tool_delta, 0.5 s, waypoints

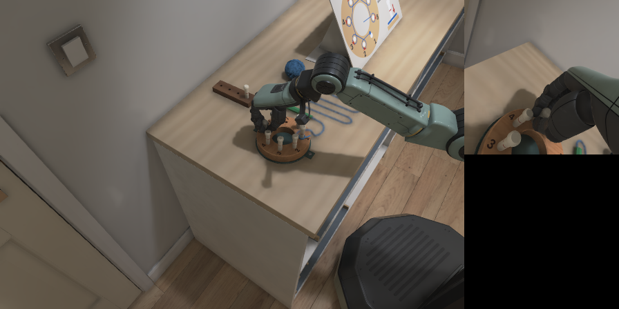R 39 679 624, -6 100 6, -85 -8 51, 0, tips 20 50 147, 31 66 148, 7 69 148, -13 50 71. Base. Camera 1539, -7 79 61, 100 9 0

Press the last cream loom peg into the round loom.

R491513443502500501540t499476502i500520501m501516502r500498509 B500500500
